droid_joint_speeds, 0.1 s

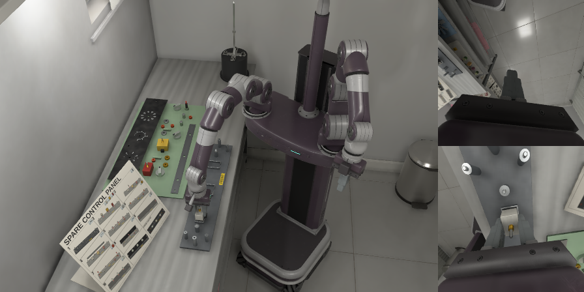R joints -7 54 14 77 0 35 158, 526 -131 879, -1 -1 -100, 49 -87 0, 31. L joints 39 -13 11 130 12 42 -47, 289 331 1143, 22 0 -98, 0 100 0, 0. Torso joints 765. Base. Camera 1307 664 2309, -55 -47 -69, -63 78 -3

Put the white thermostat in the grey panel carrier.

[-0.01, 0.05, 0.01, -0.02, 0.00, -0.03, 0.01, 1.00, 0.00, 0.00, 0.00, 0.00, 0.00, 0.00, 0.00, 1.00, 0.000, 0.000, 0.000, 0.00]
